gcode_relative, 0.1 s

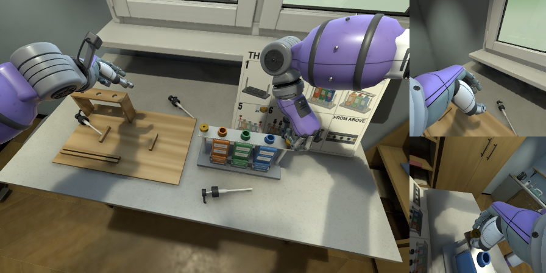R 447 -213 154, -1 0 -100, -81 -59 1, 20, tips 15 27 124, 24 62 125, 6 62 126, -10 40 66. L 562 245 243, 44 -44 -78, -71 -71 0, 34, tips 15 -22 125, 24 -71 125, 7 -71 125, -10 -40 66. Base. Head 3 54. Camera 147 3 573, 58 3 -81, 5 -100 0

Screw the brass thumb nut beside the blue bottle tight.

T1 G91 G1 X0.0 Y0.0 Z0.0 A0.0 B0.0 C0.0 S3.2
T1 M100 (thumb) 0.0 3.6 -1.2
T1 M100 (index) -0.2 -2.8 -0.7
T1 M100 (middle) -1.0 -1.9 -1.6
T2 G91 G1 X0.0 Y0.0 Z0.0 A0.0 B0.0 C0.0 S34.1
